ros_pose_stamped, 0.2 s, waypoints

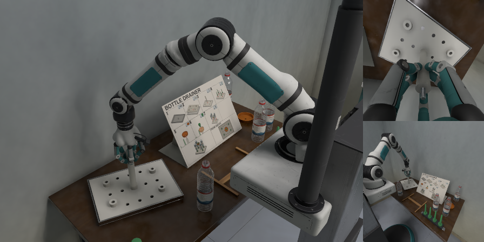R 591 276 175, 0 0 -100, 71 70 0, 20, tips 0 -18 146, 17 -5 147, 10 14 146, -10 15 146, -18 -6 147. Base. Camera -268 843 997, 60 -59 -54, -71 -70 -2
pose: {position: {x: 0.5906, y: 0.2757, z: 0.1750}, orientation: {x: -0.386, y: -0.923, z: 0.001, w: 0.000}}
gripper: {position: 0.0200}
thumb: {thumb_x: 0.0000, thumb_y: -0.0182, thumb_z: 0.1462}
index: {index_x: 0.0169, index_y: -0.0049, index_z: 0.1466}
middle: {middle_x: 0.0103, middle_y: 0.0143, middle_z: 0.1461}
ring: {ring_x: -0.0103, ring_y: 0.0150, ring_z: 0.1464}
little: {little_x: -0.0176, little_y: -0.0059, little_z: 0.1467}
base: {forward: 0.0000, left: 0.0000, turn_left: 0.000}

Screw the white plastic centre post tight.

pose: {position: {x: 0.5905, y: 0.2751, z: 0.1758}, orientation: {x: -0.578, y: -0.816, z: 0.001, w: 0.000}}
gripper: {position: 0.0054}
thumb: {thumb_x: 0.0000, thumb_y: -0.0057, thumb_z: 0.1394}
index: {index_x: -0.0022, index_y: 0.0008, index_z: 0.1351}
middle: {middle_x: 0.0004, middle_y: 0.0000, middle_z: 0.1357}
ring: {ring_x: 0.0006, ring_y: -0.0008, ring_z: 0.1355}
little: {little_x: 0.0014, little_y: 0.0009, little_z: 0.1355}
base: {forward: -0.0001, left: -0.0002, turn_left: 0.000}
